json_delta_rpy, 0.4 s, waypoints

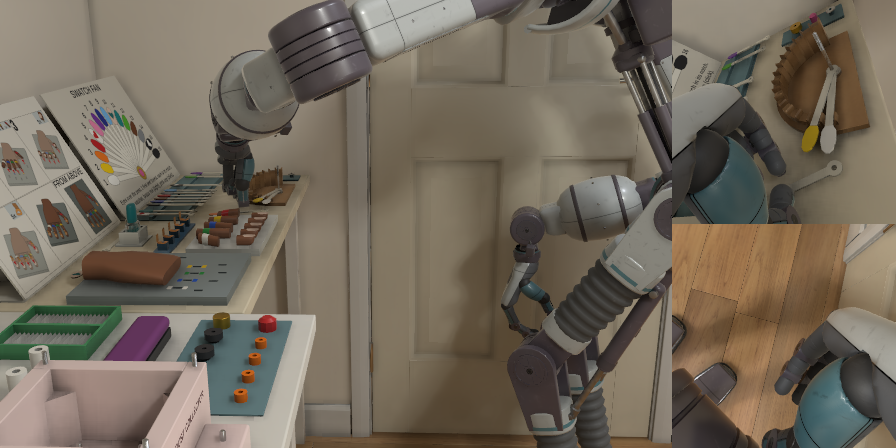R 166 -155 446, -62 -13 -77, 75 17 -63, 37, tips 21 29 153, 30 87 155, 6 87 154. L 675 338 796, 3 -1 -100, -80 60 -3, 2, tips 25 -42 133, 27 -74 135, 9 -54 93. Base. Camera -383 1488 1204, 55 -79 -28, -82 -57 -2

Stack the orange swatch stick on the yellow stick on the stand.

{"right": {"thumb": {"thumb_x": 0.2, "thumb_y": 0.0, "thumb_z": 0.0}, "index": {"index_x": 0.0, "index_y": 0.0, "index_z": -0.7}, "middle": {"middle_x": 0.0, "middle_y": 0.1, "middle_z": 0.0}}, "left": {"position": {"x": 1.0, "y": -2.0, "z": -7.9}, "rotation": {"roll": 0.0, "pitch": 0.1, "yaw": 0.1}, "thumb": {"thumb_x": 0.1, "thumb_y": -0.1, "thumb_z": 0.0}, "index": {"index_x": 0.0, "index_y": -0.1, "index_z": 0.0}, "middle": {"middle_x": 0.0, "middle_y": 0.0, "middle_z": 0.1}}}
